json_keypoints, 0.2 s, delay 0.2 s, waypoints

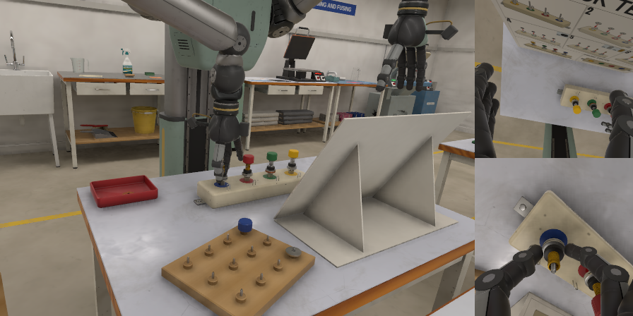R 385 -227 71, 0 0 -100, -59 81 0, 23, tips 0 -21 145, 23 104 128, 0 19 146, -23 104 128. L 620 94 312, 0 0 -100, 0 -100 0, 126, tips 0 76 145, 23 -74 147, 0 -74 147, -23 -74 147. Base. Camera 982 -713 357, -71 63 -30, 65 76 7
{"right": {"points": [384.7, -227.1, 191.4, 397.5, -244.1, 71.3, 371.9, -209.2, 71.4], "thumb": [0.0, -21.4, 145.5], "index": [23.0, 103.5, 128.3], "middle": [0.0, 19.5, 146.2], "ring": [-23.0, 103.5, 128.3]}, "left": {"points": [620.5, 93.3, 432.2, 620.2, 20.5, 312.1, 620.2, 166.6, 312.4], "thumb": [0.0, 75.7, 144.9], "index": [23.0, -74.1, 146.5], "middle": [0.0, -74.1, 146.5], "ring": [-23.0, -74.1, 146.5]}, "base": [0.0, 0.0, 0.000]}

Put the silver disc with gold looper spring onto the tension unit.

{"right": {"points": [384.8, -227.2, 191.5, 406.3, -255.9, 71.4, 363.5, -197.4, 71.6], "thumb": [0.0, -36.8, 144.1], "index": [23.0, 103.8, 128.5], "middle": [0.0, 32.4, 145.9], "ring": [-23.0, 103.8, 128.5]}, "left": {"points": [620.4, 93.7, 432.3, 620.2, 20.7, 312.2, 620.2, 166.8, 312.3]}, "base": [-0.2, 0.1, 0.000]}
